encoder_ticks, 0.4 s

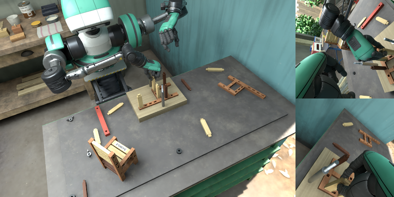R joints 112 7 -83 93 99 -62 -1, 405 195 147, 2 -2 -100, 4 100 -2, 0, tips 15 36 124, 16 57 126, 7 45 62, -10 43 56, -22 42 51. L joints 22 97 34 116 123 -78 -47, 426 294 313, 46 12 -88, -26 96 -1, 22, tips 15 -21 124, 15 -73 126, 6 -43 74, -10 -40 66, -22 -39 60. Torso joints 166. Base. Camera 1126 -80 843, -64 21 -74, 40 91 -9
3324,2132,1105,3103,3179,1346,2032,0,15,36,124,16,57,126,7,45,62,-10,43,56,-22,42,51,2296,3149,2431,3365,3449,1158,1511,22,15,-21,124,15,-73,126,6,-43,74,-10,-40,66,-22,-39,60,166,0,0,2048

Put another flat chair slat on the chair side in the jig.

3325,2135,1089,3110,3179,1363,2032,0,16,47,120,18,44,120,7,44,63,-10,43,56,-21,42,51,2296,3150,2432,3365,3450,1158,1511,22,15,-21,124,15,-73,125,6,-44,73,-10,-40,66,-21,-39,60,166,0,0,2048
